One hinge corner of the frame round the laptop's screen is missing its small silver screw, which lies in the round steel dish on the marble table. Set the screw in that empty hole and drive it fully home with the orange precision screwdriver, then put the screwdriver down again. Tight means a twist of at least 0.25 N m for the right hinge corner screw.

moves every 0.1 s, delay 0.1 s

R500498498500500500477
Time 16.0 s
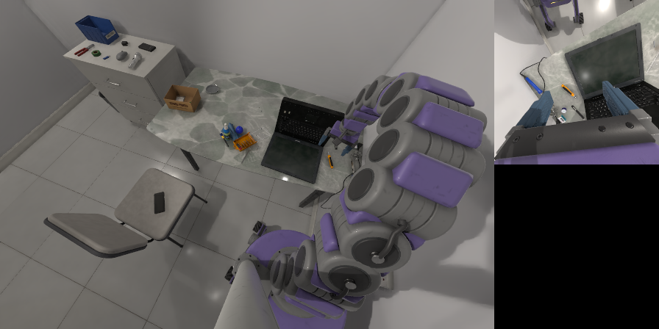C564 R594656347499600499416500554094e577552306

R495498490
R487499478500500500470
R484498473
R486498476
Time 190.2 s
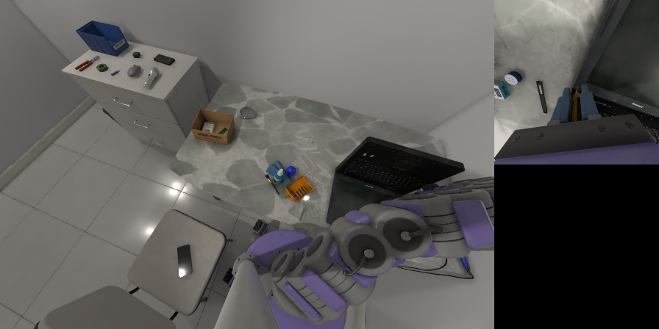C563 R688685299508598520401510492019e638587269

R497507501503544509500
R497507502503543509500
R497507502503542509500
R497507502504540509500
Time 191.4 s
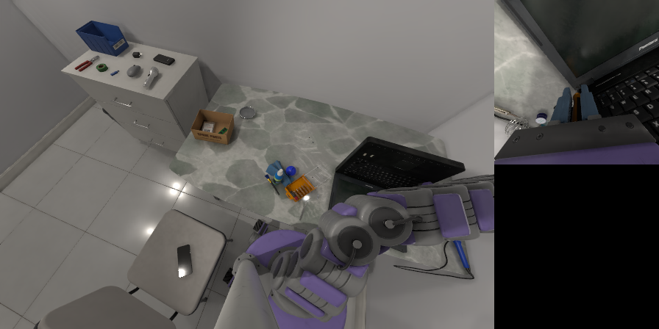C563 R686684299508598519422494562019e634589271

R502500498496458492500
R502500499497458492500
R502500500497459491500
R502500500499462490500
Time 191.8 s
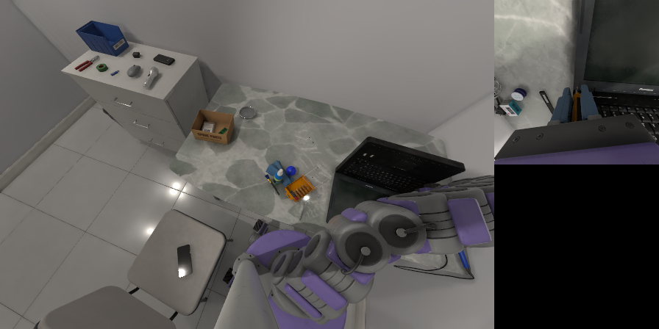C563 R687684299507598519400507505019e637587269

R502500500501466491500
R501500499501479495500
hold
R499500500
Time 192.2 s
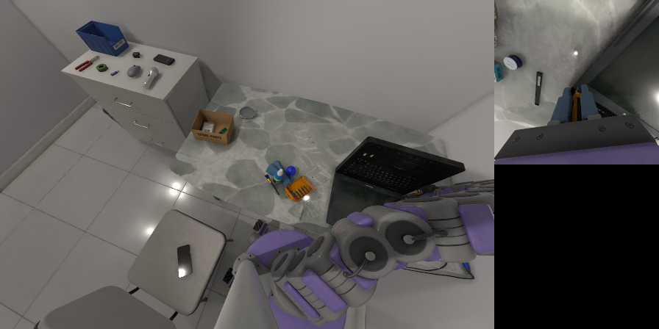C563 R688684299509597524410518460019e638586266

hold
hold
R499503501
R500506501500503500500
R499507502499515503500
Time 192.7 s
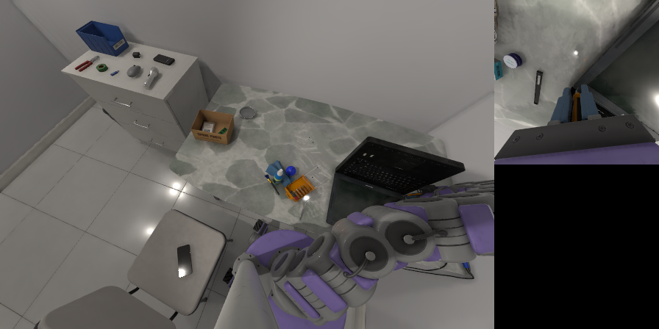C563 R688685299509597524410518460019e639586266

R498507502498528507500
R497507502499536509500
R497507501501540510500
R497507501502543510500
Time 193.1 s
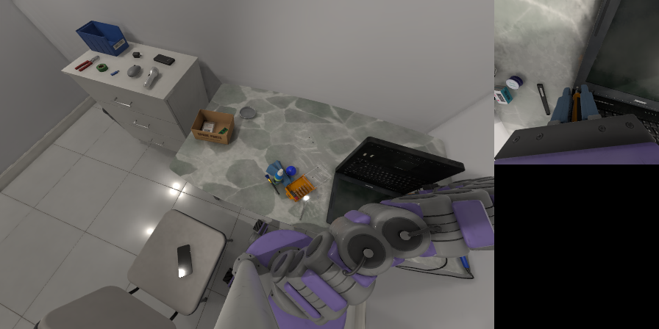C563 R687685299508598520400509499019e638587269

R497507502502544510500
R497507502502544509500e492512510
R497507503503543508500e491512509
R497507503504540508500e491512506
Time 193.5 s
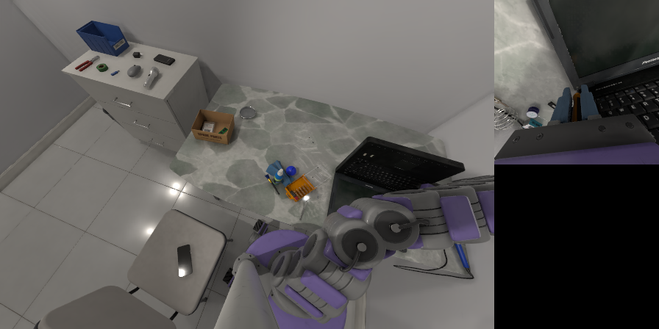C563 R686685299507598520418495558019e636589271

R498507502504535507500
R498504501503522505500
R499501500501507502500
R500500499498488498500
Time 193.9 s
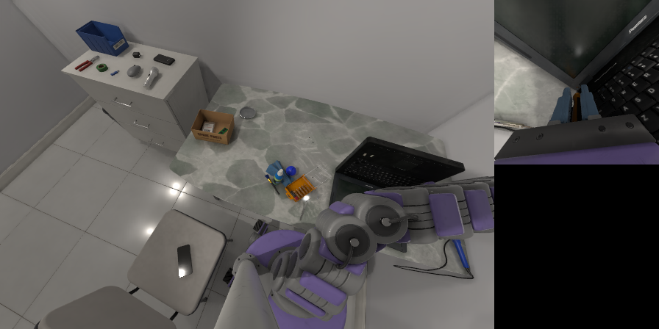C563 R686685300508597522447486584019e633591271

R501500499495474495500
R501500498495465493500
R501500498496461492500
R502500498497459492500
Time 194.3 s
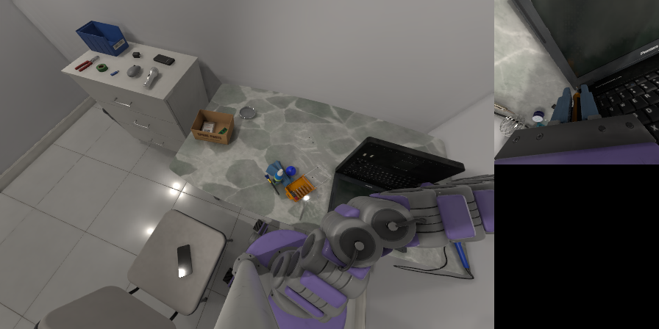C563 R686685299507598519417495556019e635589271

R502500498497458492500
R502500499497458491500
R502500499497459491500
R502500500499461490500
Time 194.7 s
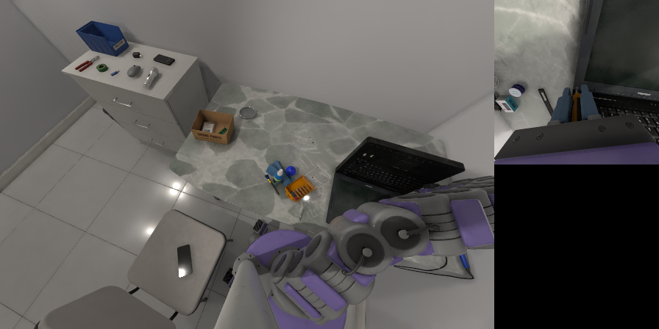C563 R687685299508598520400508497019e637587269

R502501500501466491500
R501500499500480494500
hold
R499500500500499499500
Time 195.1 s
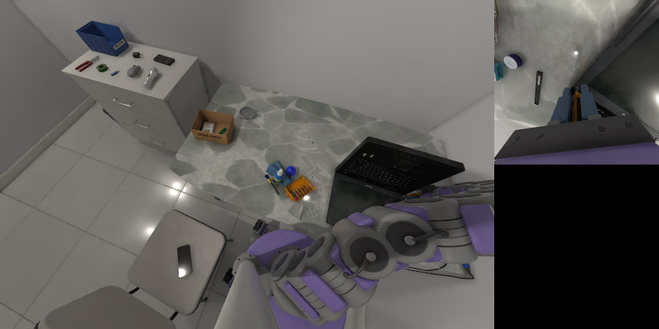C563 R688685299509597523410518460019e638586266

hold
hold
R500504501
R500507502499502501500
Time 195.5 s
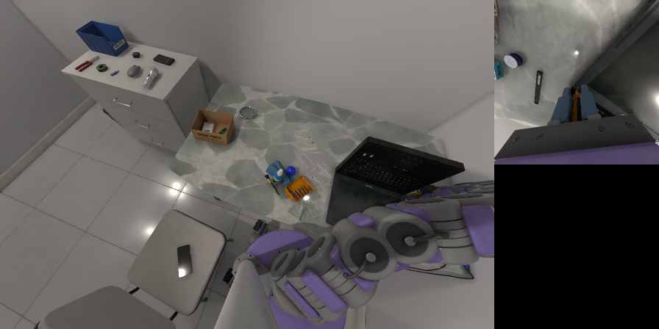C563 R688685299510597524411519459019e638586265

R499507502498514504500
R498507502498528508500
R497507502500537509500
R497507501501541509500
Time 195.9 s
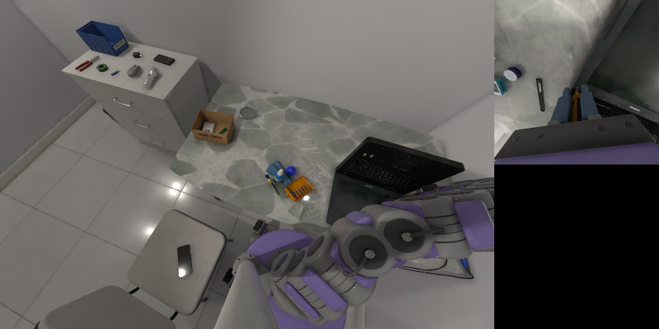C563 R688685299508597521402511484019e639587268

R497507501502543509500e492512509
R497507502502544510500e492512509
R496507503502544509500e494511510
R497507502503543508500e492511508
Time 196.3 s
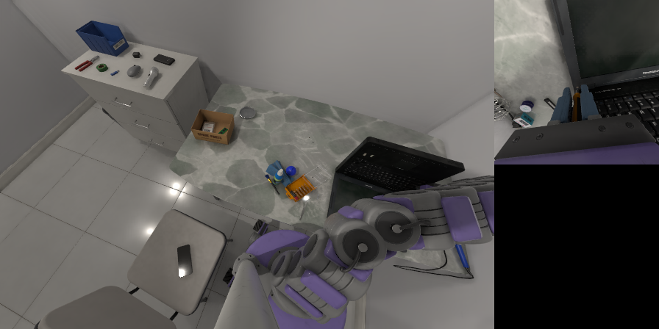C563 R687685299507598519410498544019e637589270

R497507502504540508500
R498507502505535508500
R498504501503522505500
R499501500500506501500
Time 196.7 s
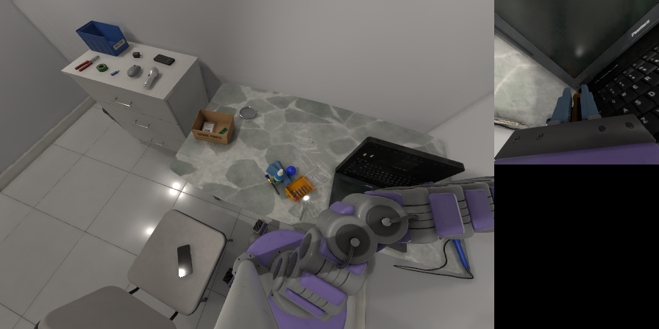C563 R686685300508597522445486583019e634591271

R500500499497488498500
R501500498496474495500
R501500498496465493500
R501500498496461492500
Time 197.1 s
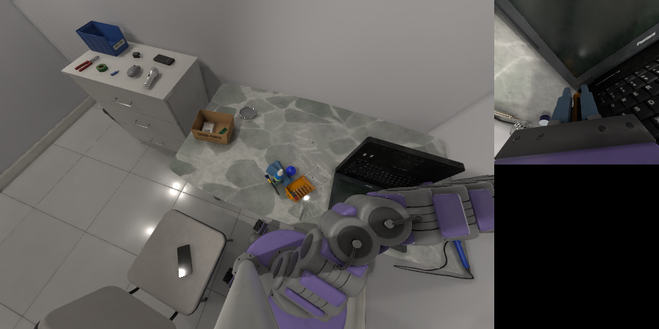C563 R686685299507598519427492567019e634590271

R502500498496459492500
R502500499496458492500
R502500499497458492500
R502500500498459491500
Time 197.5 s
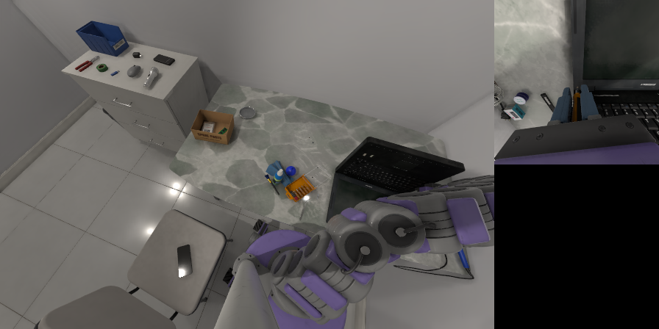C563 R687685299507598519401505513019e637588270

R502500500499462490500
R502500500500467491500
R501500499500480494500
R500500500500492498500
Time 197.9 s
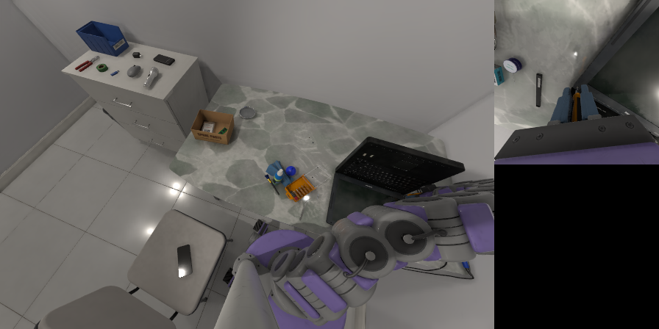C563 R688685299509597523409518462019e638586267

hold
hold
R499504501500501499500
R499506501500503500500
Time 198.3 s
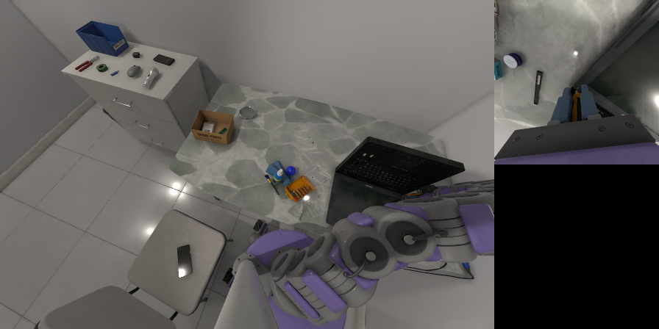C563 R688685299509597523411518459019e639586266

R499507501499515504500
R498507502498528508500
R497507502499537509500
R497507501501541509500
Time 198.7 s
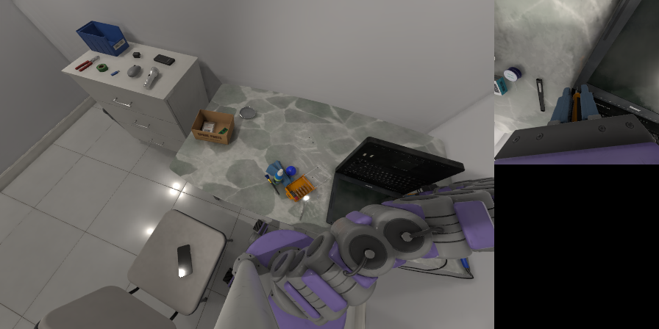C563 R688685299508598521402511484019e639587268

R497507501502543510500e494512509
R497507501503543510500e494513508
R497507502503543509500e493513509
R497507502503543508500
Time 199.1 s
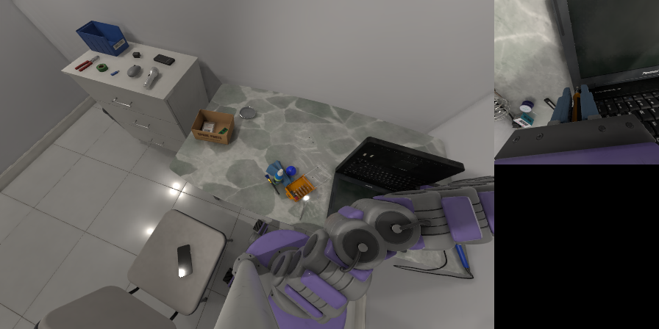C563 R687685299507598520410497544019e637589270

R497507503503540508500
R498507503504535507500
R498507502503522505500
R499507501501509502500
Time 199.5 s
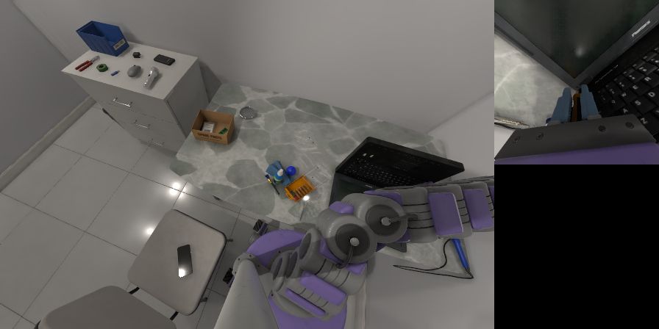C563 R686685300508597521445487582019e634591272

hold
hold
R499504500
R499501500499499501500
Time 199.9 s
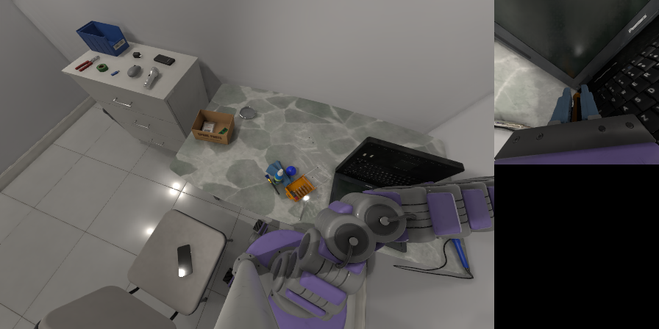C563 R686685300508597521447486584019e633592272

R500500499498487498500
R501500498496474495500
R501500498496465493500
R501500498496461492500
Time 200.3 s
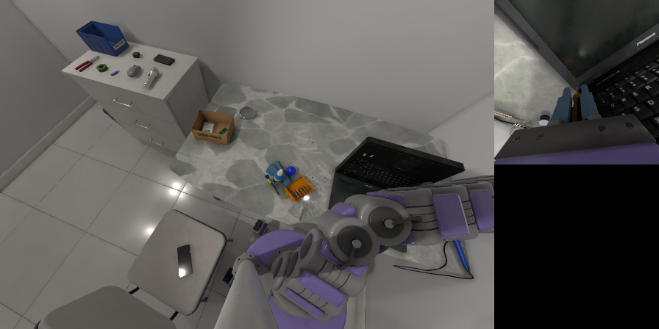C563 R686685299507598520426492567019e634590271

R502500498496459492500
R502500498496458492500
R502500499497458492500
R502500500497459491500
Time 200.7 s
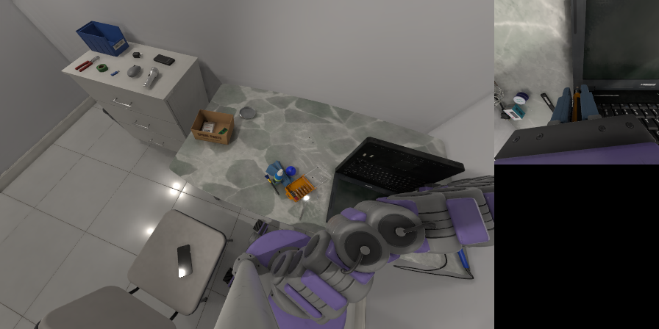C563 R687685299507598519401505512019e637588269

R502500500499462490500
R502500499501467491500
R501500499501480494500
hold
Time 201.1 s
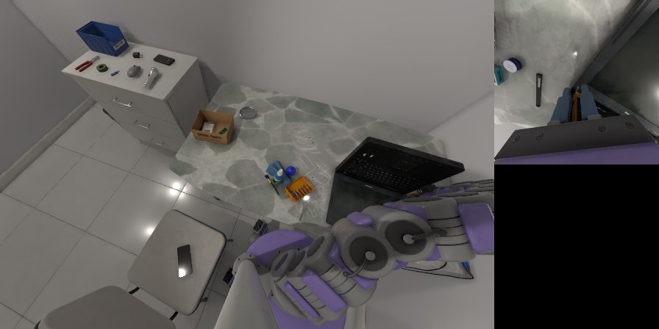C563 R688685299509597523409518462019e638586267

R499500500
hold
R499500500500500500500
R500504501
R500507501499502501500
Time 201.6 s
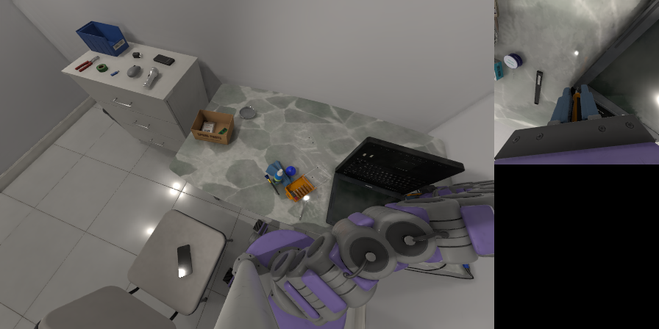C564 R688685299509597524410519460019e638586265

R499507502498514504500
R498507502498528507500
R497507502499537509500
R497508501501541509500e495512511
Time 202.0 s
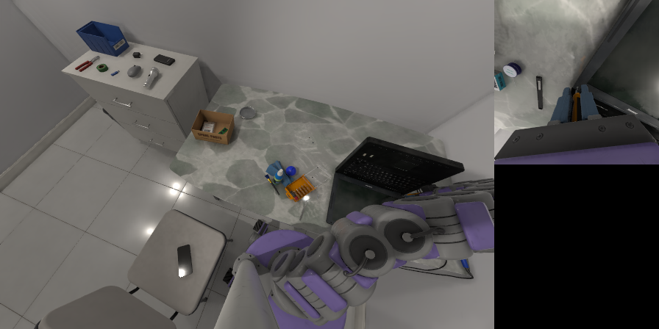C563 R688685299508597521403513478019e639587268

R497508501502542509500
R496508502503544509500
R497507502503544510500
R497507503503542509500
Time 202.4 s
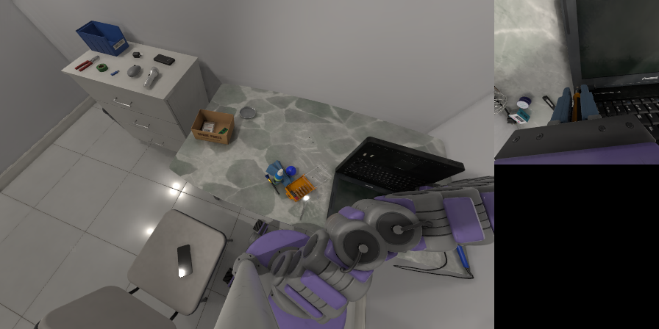C563 R687685299508598520407500537019e636589270

R497507503503540509500
R497508503504536507500
R498508502503522505500
hold
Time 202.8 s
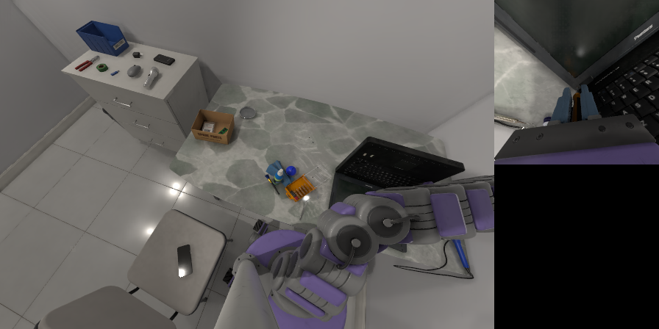C563 R686685300508597521442488581019e634591272

hold
hold
hold
hold
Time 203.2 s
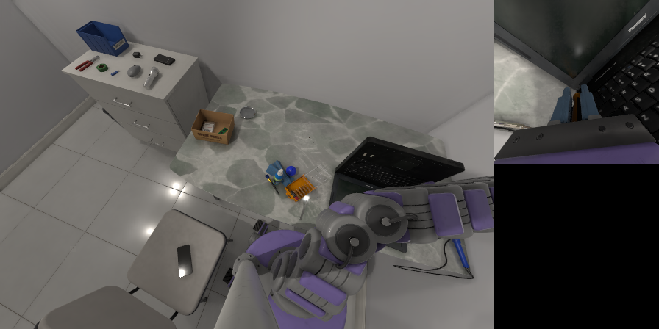C563 R686685300508597522448486584019e633591272

hold
hold
R499504501
R499501500499499500500
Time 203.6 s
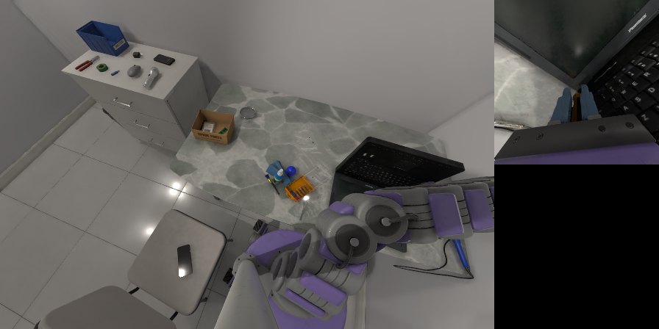C563 R686685300508597522448486584019e633591271

R500500499497487498500
R501500498496474495500
R501500498496465493500
R501501498496461492500
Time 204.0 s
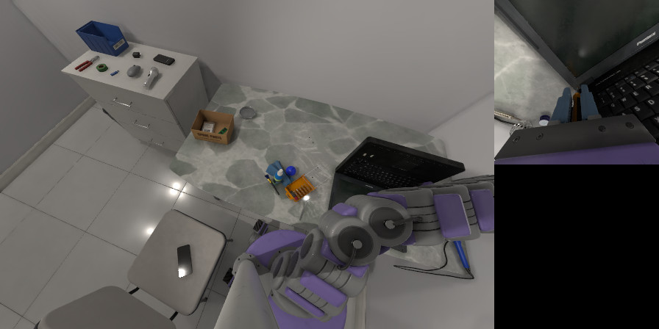C564 R686685299507598520427492568019e634590271

R502500498496459492500
R502500498496458492500
R502500499497458492500
R502500500497459491500
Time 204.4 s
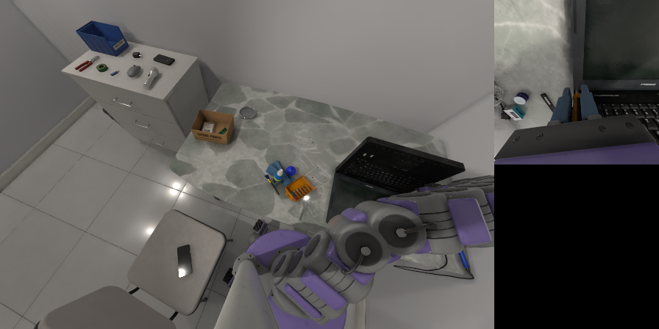C563 R687685299507598519401505513019e637587269

R502500500499462490500
R502501499501467491500
R501501499501479494500
hold
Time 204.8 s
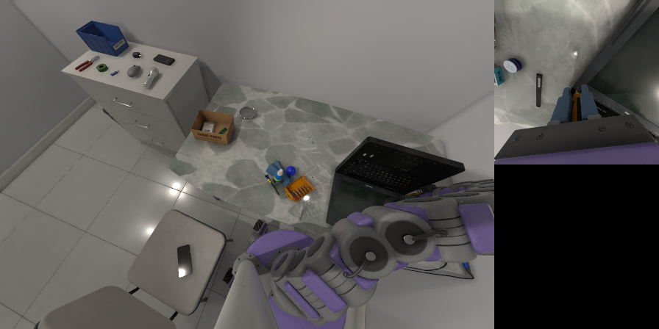C563 R688685299509597524409518462019e638586266

hold
hold
R500504501
R500507502499502501500
R499508502498514504500
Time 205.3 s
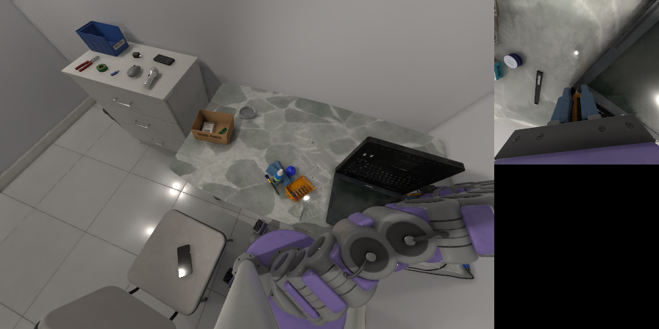C563 R688685299509597524411519459019e639586266

R498508502498528507500
R497508502499537509500e495511514
R497508502501541509500e493512511
R497508502502543509500
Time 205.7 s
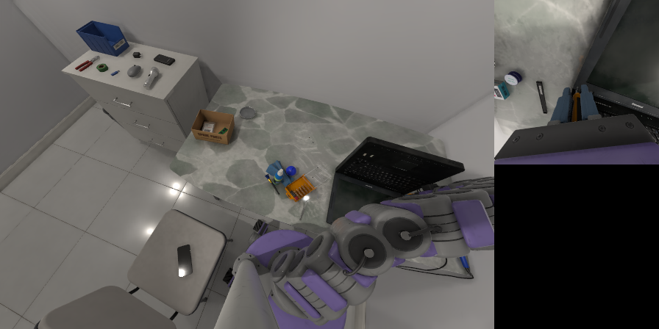C563 R688685299508598520401509491019e638588270

R497508501503544509500
R497508502503543509500
R497508502503543509500
R498508503503540509500
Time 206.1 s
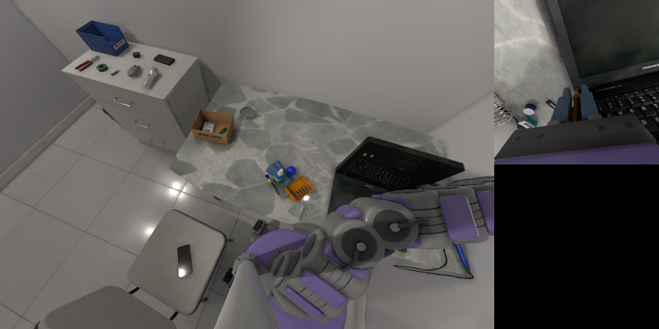C563 R687685300508598520414496551019e636590271

R498508503504535507500
R499508502503522504500
R499508502501509502500
hold
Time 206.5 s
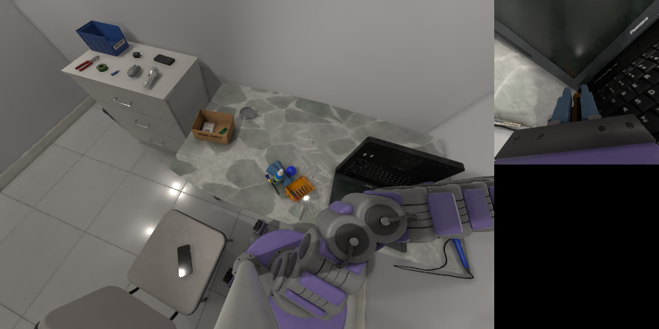C563 R686685300508597522446486583019e633591272

hold
R499504500
R499501499500499500500
R500500499498487498500
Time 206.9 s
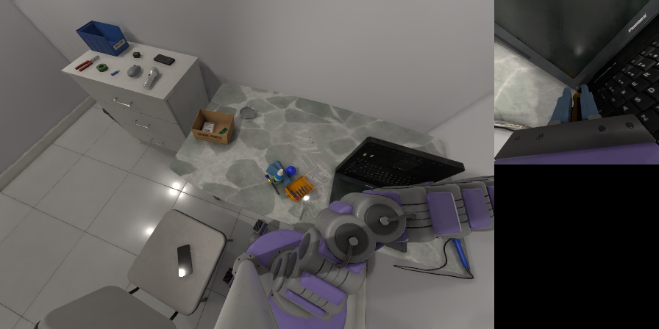C563 R686685300508597521448486584019e633591272

R501500498496474496500
R501500498495465493500
R501500498496461492500
R502500498496459492500
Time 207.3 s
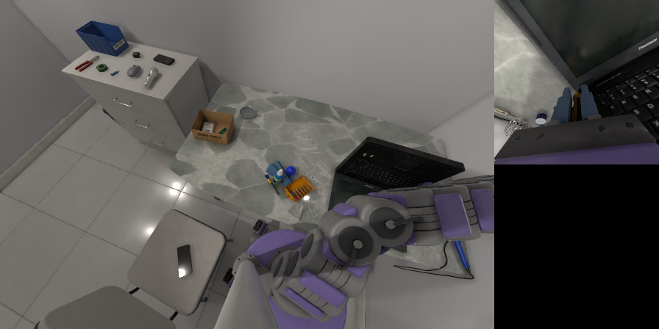C563 R686685299507598520422494562019e634589271

R502500498496458492500
R502500499497458491500
R502500499498459491500
R502500499499462491500
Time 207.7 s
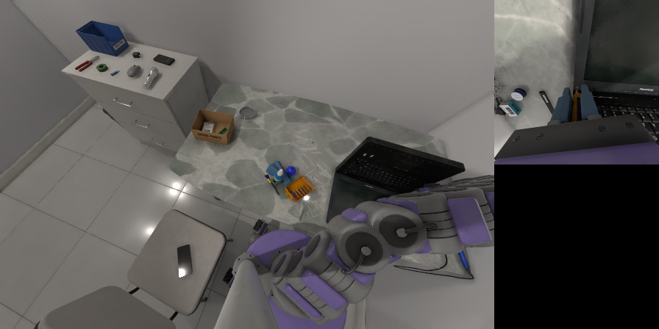C563 R687685299507598519400507505019e637587269

R502501500500467491500
R501501500501480494500
hold
R499500500499499499500
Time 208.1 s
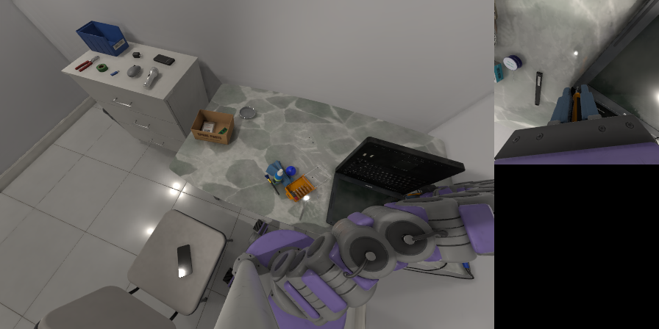C563 R688685299509597524410518461019e639586266

hold
hold
R500504501500500500500
R500507501500502501500
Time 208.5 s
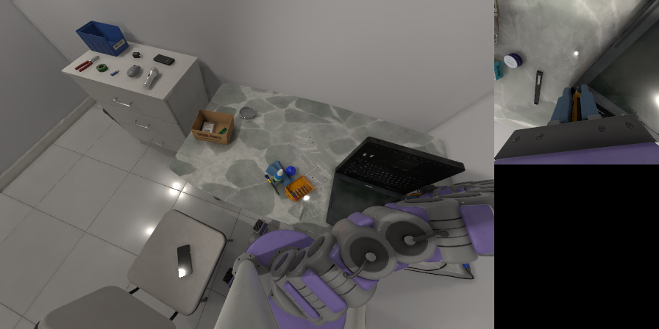C564 R688685299509597523411518459019e638586266

R499508502499515504500
R498508502498528507500
R497508502499536509500e495511514
R497508502501541509500e495512512
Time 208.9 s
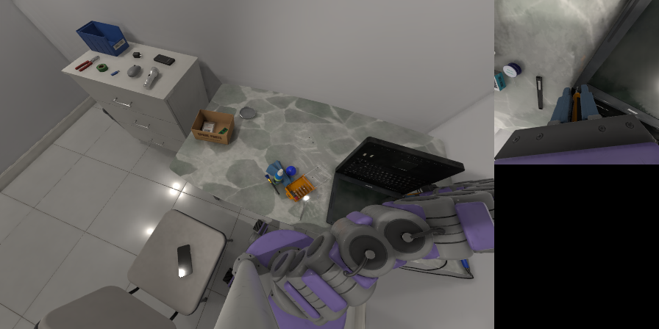C563 R688685299508597521403513478019e639587268

R497508502502543509500e493511508
R497508502503544509500e493512508
R497508502503544509500
R497508503503543509500
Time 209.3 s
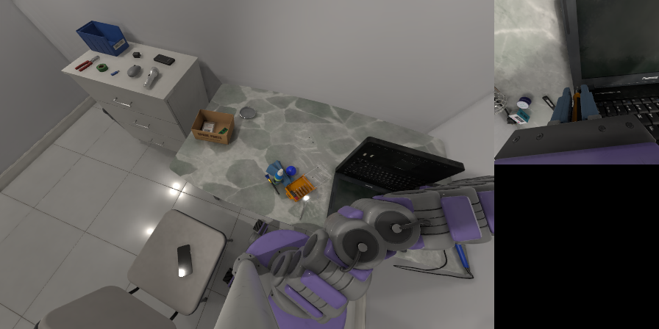C563 R687685299508598520407500537019e636589271

R497508503504540509500
R497508503504535507500
R498508502503522504500
R499508502
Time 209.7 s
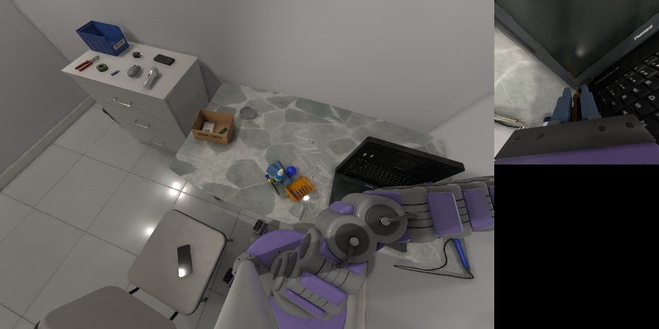C563 R686685300508597521442487581019e633592272

hold
hold
R500504501
R500501500499499501500e504499501
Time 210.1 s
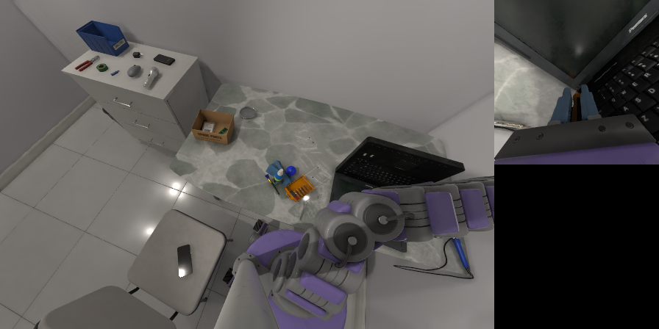C563 R686685300509597522447486584019e633592272

R500500499497488499500
R501501498496474495500e510494498
R501501498496466493500
R502501497497462492500
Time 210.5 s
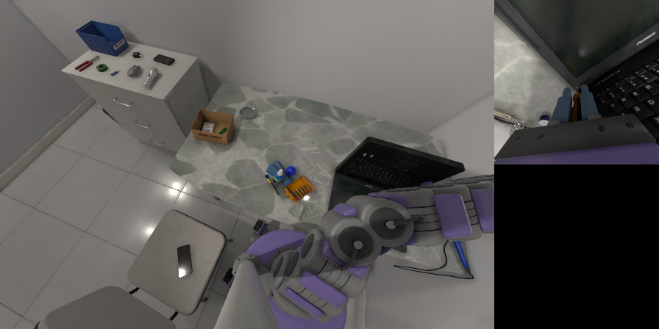C563 R686685300507598519427492568019e634590271

R502501498496460492500
R502501498496459492500
R502500499496459492500
R502500500497460492500
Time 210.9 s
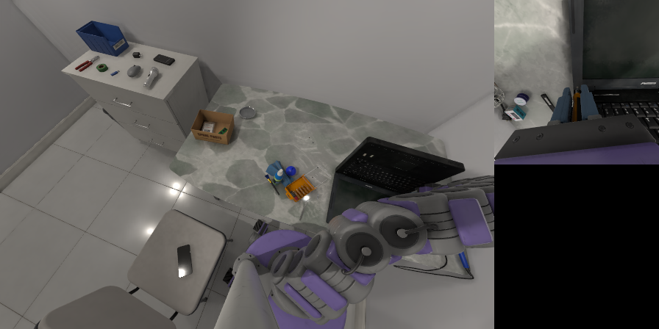C563 R687685299507598519401505515019e637587269

R503501500499462491500
R502501500501467491500
R501501499501480494500
hold
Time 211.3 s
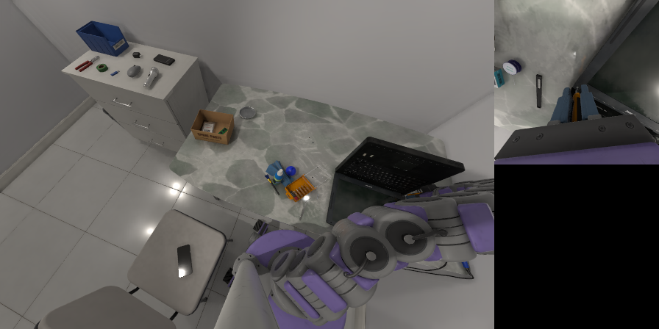C563 R688685299509597523408517465019e639586267

hold
hold
R500504501
R500507502499501500500
R499508502499507501500
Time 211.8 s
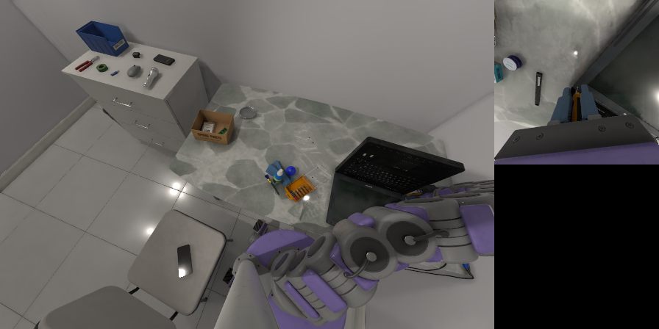C563 R688685299509597524409517462019e639586266

R499508502499513503500
R499508501498516504500
R499508501498517505500
R499508501499518504500
